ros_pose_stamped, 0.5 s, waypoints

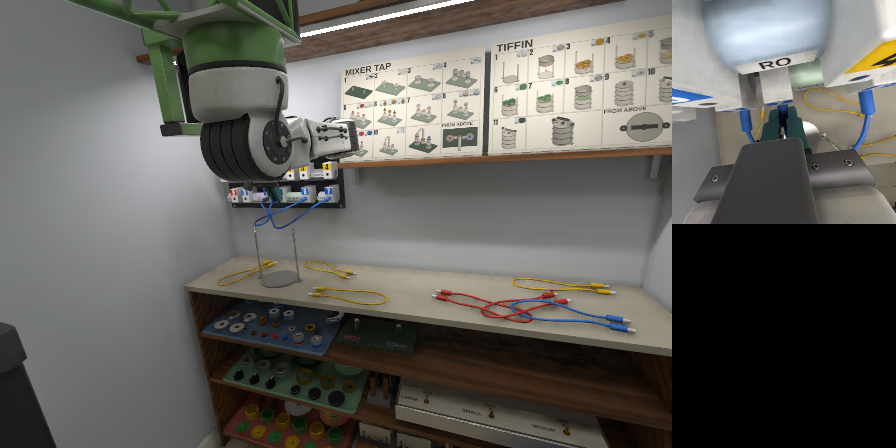R 901 311 290, 54 0 -84, -1 -100 0, 13. Base. Camera -94 -295 476, 90 34 -26, 33 -94 -7
pose: {position: {x: 0.9009, y: 0.3111, z: 0.2904}, orientation: {x: 0.960, y: -0.004, z: 0.279, w: 0.001}}
gripper: {position: 0.0132}
base: {forward: 0.0000, left: 0.0000, turn_left: 0.000}

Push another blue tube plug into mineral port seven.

pose: {position: {x: 0.9024, y: 0.3125, z: 0.2893}, orientation: {x: 0.955, y: -0.009, z: 0.296, w: 0.005}}
gripper: {position: 0.0000}
base: {forward: 0.0008, left: 0.0001, turn_left: -0.001}
